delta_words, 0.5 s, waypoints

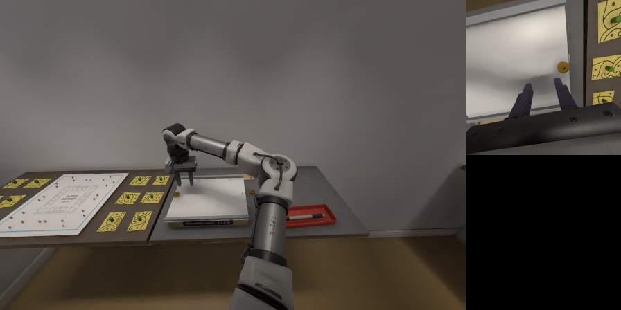R -201 455 492, 0 100 0, -100 0 -8, 40. Base. Camera 590, 0 54 84, 100 0 0

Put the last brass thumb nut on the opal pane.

R right 94 down 6 away 20 ccw 57 B500500500
